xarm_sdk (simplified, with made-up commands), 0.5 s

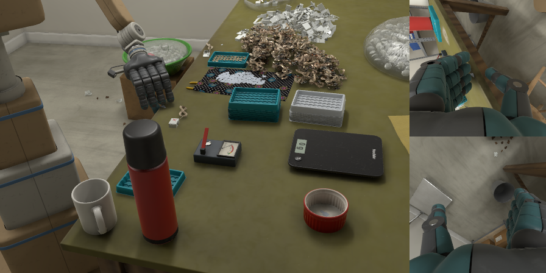R 661 -241 872, 0 0 -100, 0 100 0, 156, tips 0 -96 181, 43 93 184, 14 93 184, -14 93 184, -43 93 184. L 119 420 742, 82 -8 -57, -56 10 -82, 34, tips 0 32 180, 43 -28 183, 14 -28 183, -14 -28 183, -43 -28 183. Camera 1270 36 1413, -75 35 -56, 47 88 -7
right.set_servo_cartesian([661.5, -241.4, 872.3, -179.8, -0.1, -180.0])
right.set_gripper_position(850)
right.move_thumb(0.0, -95.8, 180.6)
right.move_index(42.7, 92.9, 183.7)
right.move_middle(14.2, 92.9, 183.7)
right.move_ring(-14.2, 92.9, 183.7)
right.move_little(-42.7, 92.9, 183.7)
left.set_servo_cartesian([118.8, 419.5, 742.1, -124.9, 2.1, -97.3])
left.set_gripper_position(185)
left.move_thumb(0.0, 31.9, 180.3)
left.move_index(42.7, -28.0, 183.4)
left.move_middle(14.2, -28.0, 183.4)
left.move_ring(-14.2, -28.0, 183.4)
left.move_little(-42.7, -28.0, 183.4)

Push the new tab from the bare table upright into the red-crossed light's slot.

right.set_servo_cartesian([661.4, -241.6, 872.4, -179.9, -0.1, -180.0])
left.set_servo_cartesian([120.7, 416.9, 738.8, -125.2, 2.5, -91.2])
left.set_gripper_position(182)
left.move_thumb(0.0, 31.7, 180.6)
left.move_index(42.7, -28.0, 183.3)
left.move_middle(14.2, -28.7, 183.1)
left.move_ring(-14.2, -28.5, 183.3)
left.move_little(-42.7, -28.0, 183.3)
